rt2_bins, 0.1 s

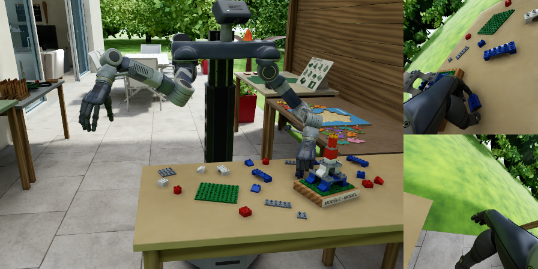R 561 -540 297, 0 0 -100, 91 -41 0, 96, tips 15 -12 123, 21 106 124, 4 106 125, -13 107 122, -28 104 102. L 474 254 15, 1 0 -100, -84 55 -1, 28, tips 14 -16 124, 15 -75 125, 6 -44 75, -10 -40 66, -22 -39 60. Base. Camera 1658 -324 632, -94 12 -33, 12 99 0

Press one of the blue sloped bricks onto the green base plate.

0 129 128 128 128 128 128 0 128 128 128 128 128 128 128 128 128 128 128 128 128 128 128 129 128 132 128 128 128 192 129 125 128 128 132 128 128 128 128 128 128 128 128 128 128 128 128 128
